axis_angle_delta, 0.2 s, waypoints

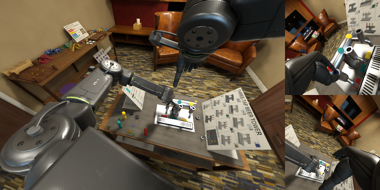R 407 56 569, 0 0 -100, 100 0 0, 81, tips 13 -10 103, 18 89 104, 3 90 105, -11 90 102, -24 88 86. L 553 67 218, 0 0 -100, -99 14 0, 5, tips 15 -27 104, 13 -51 105, 5 -38 52, -8 -36 47, -18 -35 43. Base. Camera 121 39 775, 56 32 -77, 49 -87 0

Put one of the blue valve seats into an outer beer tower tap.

right position: 0.0 0.0 0.0; rotation: 0.73 -0.68 0.03 0.1
left position: 0.0 0.0 -0.1; rotation: -0.97 -0.25 -0.04 0.7; gripper: 0.8; thumb: 0.0 0.2 0.0; index: 0.0 -0.2 0.0; middle: 0.0 0.0 0.0; ring: 0.0 0.1 0.1; little: 0.1 0.1 0.1
base: 0.0 0.0 0.0
